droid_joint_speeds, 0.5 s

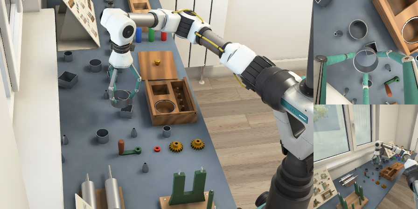R joints -30 92 63 94 -87 107 95, 469 -523 101, 5 1 -100, -1 100 1, 64, tips 0 -38 199, 34 19 199, -34 19 199. Torso joints 189. Base. Camera 1200 736 1287, -45 -62 -64, -83 56 3

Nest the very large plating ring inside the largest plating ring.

[-0.12, -0.43, 0.45, 0.72, 0.15, 0.25, 0.38, 0.72, 0.000, 0.000, 0.000, 0.000, 0.000, 0.000, 0.000, 0.000, 0.000, 0.002, 0.000, 0.000, 0.000]
